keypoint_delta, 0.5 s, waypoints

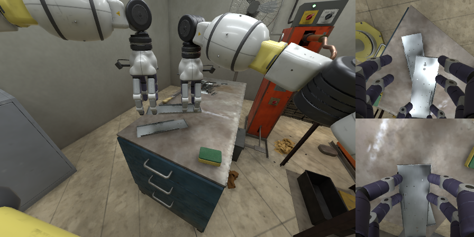R 64 316 588, 3 100 2, 2 2 -100, 64, tips 29 -43 233, 29 46 234, -29 46 234, -29 -48 234. L -146 285 541, -1 100 -1, -10 1 99, 120, tips 29 73 235, 29 -73 235, -29 -73 235, -29 73 235. Camera 460, 0 58 82, 100 0 0

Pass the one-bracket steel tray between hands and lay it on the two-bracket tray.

R476498477488501481499498511t500517495i500474493m500473492r500529492 L524500503503498508503501499t500500500i500500500m500500500r500500500
